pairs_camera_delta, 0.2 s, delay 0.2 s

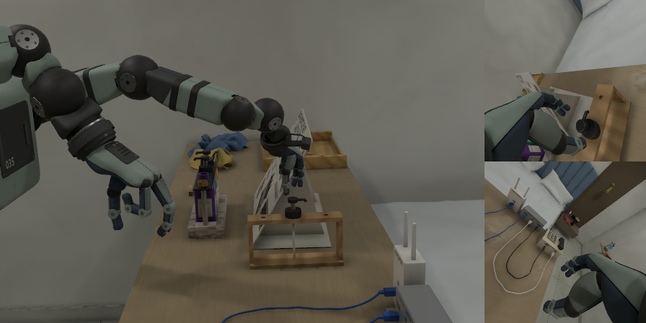R -136 84 864, 4 96 26, 95 4 -30, 55, tips 12 6 104, 20 73 105, 5 73 106, -8 34 56. L 110 54 1416, 4 97 26, -43 25 -87, 50, tips 13 -8 105, 20 -71 106, 5 -71 105, -8 -34 55. Base. Camera 603, -5 -97 -26

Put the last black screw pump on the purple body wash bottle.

R: position x=+0 y=+0 z=+0 rotation rx=+0.0 ry=+0.0 rz=+0.1 grip=+1 thumb thumb_x=+0 thumb_y=+1 thumb_z=+1 index index_x=+0 index_y=+0 index_z=+0 middle middle_x=+0 middle_y=+0 middle_z=+0 ring ring_x=+0 ring_y=+0 ring_z=+0 | L: position x=+4 y=+37 z=+7 rotation rx=-0.3 ry=+0.5 rz=-0.1 grip=+1 thumb thumb_x=+0 thumb_y=+0 thumb_z=+0 index index_x=+0 index_y=+0 index_z=+0 middle middle_x=+0 middle_y=+0 middle_z=+0 ring ring_x=+0 ring_y=-1 ring_z=-1 | base forward=+0 left=+0 turn_left=+0.0
